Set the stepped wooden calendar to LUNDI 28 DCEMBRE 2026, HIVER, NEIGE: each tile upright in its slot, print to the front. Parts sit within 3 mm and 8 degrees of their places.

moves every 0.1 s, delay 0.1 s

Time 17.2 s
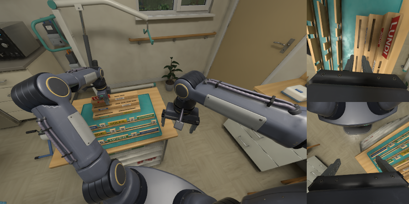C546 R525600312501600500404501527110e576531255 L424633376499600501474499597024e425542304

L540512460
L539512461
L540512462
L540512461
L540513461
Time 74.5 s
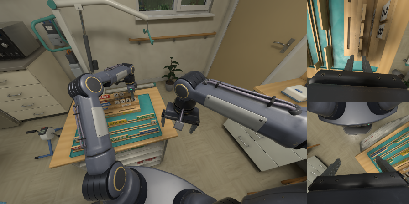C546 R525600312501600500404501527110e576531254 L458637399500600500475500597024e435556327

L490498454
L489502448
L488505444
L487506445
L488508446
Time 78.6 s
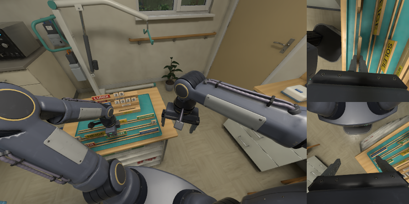C546 R525600313501600500404501527110e576531255 L438649333500600500474500597007e427533281

L472484536
L469489540
L468494540501500501500
L468497541e487514527
L468500541
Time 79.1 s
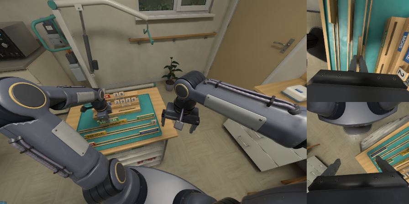C546 R525600313501600500404501527110e576531255 L422644355500600500475500597007e423538293

L468502539
L468503540
L472505535
L478506528
L487505517
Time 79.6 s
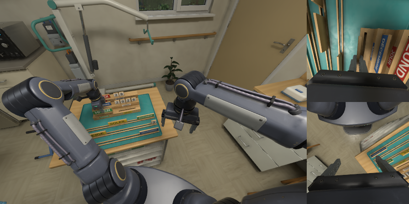C546 R525600312501600500404501527110e576531254 L406646375500600499474500597007e417549307

L495505508
L499505502
L500505499
L501503499
hold
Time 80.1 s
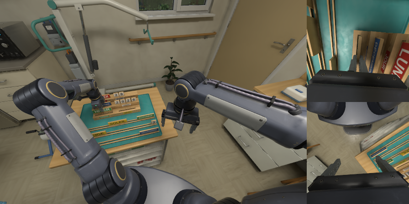C546 R525600312501600500404501527110e576531254 L404650377500600500474500597007e416551310

L501499499
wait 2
L500501498
L499504498
L499508498
L500510499
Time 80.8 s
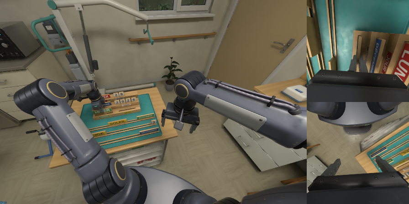C546 R525600312501600500404501527110e576531255 L404652377500600500475500597007e415552311

L501510499
L501508499
L500504499
hold
hold
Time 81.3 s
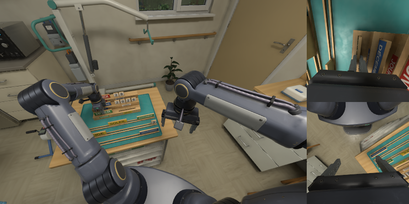C546 R525600312501600500404501527110e576531254 L404656377500600500475500597007e415553312

L501499499500500500517
hold
hold
hold
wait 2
L500496499
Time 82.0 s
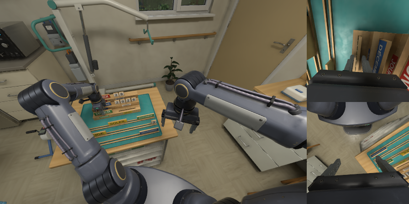C546 R525600312501600500404501527110e576531254 L404656377500600500475500597024e415553312

L500482499
L500468498
L501468492
L501476483
L501485470
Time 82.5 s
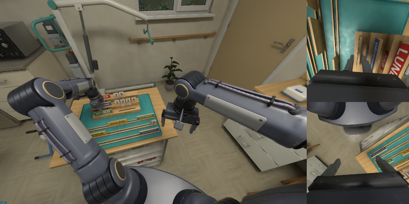C546 R525600312501600500404501527110e576531254 L404644373500600500474500597024e417547305

L500493458
L500499451
L500503448
L500507449
L500509450
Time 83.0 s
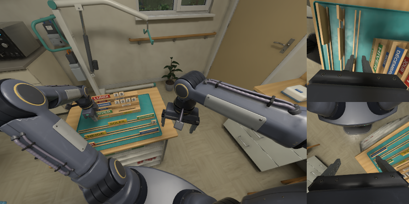C546 R525600313501600500404501527110e576531255 L404644348500600500474500597024e421537288

L500509459
L500509470
L500510482
L500509493
L500508498
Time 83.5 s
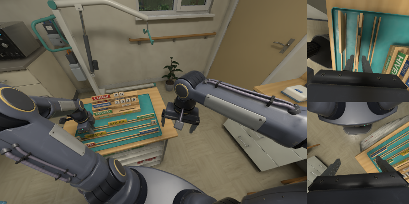C546 R525600313501600500404501527110e576531255 L404649335500600500474500597024e424535283

L501506499
hold
hold
hold
L500505500
L501512500
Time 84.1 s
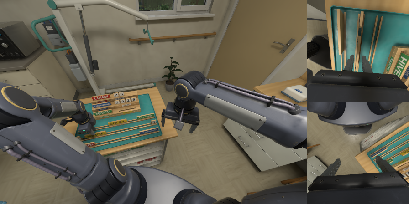C546 R525600313501600500404501527110e576531255 L404651335500600500474500597024e422536285

L501517499
L501517499
L501515499
L500509499
L500504499
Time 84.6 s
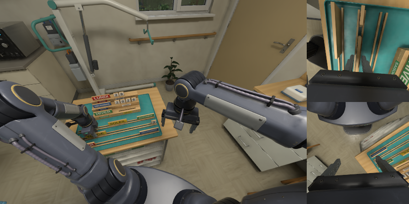C546 R525600313501600500404501527110e576531255 L404660335500600500474500597024e419539290

hold
hold
L501499499500500500476
hold
hold
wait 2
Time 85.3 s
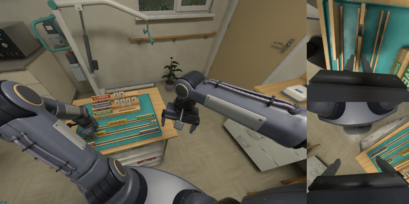C546 R525600313501600500404501527110e576531255 L404661335500600500474500597010e419539290

hold
L500497499
L500488499
L501478500
L506475505
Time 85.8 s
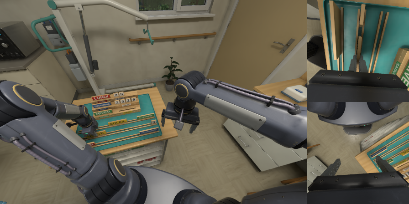C546 R525600313501600500404501527110e576531255 L404657335500600500474500597007e421537287

L512477512
L520480523
L527483533
L533487538
L534491540
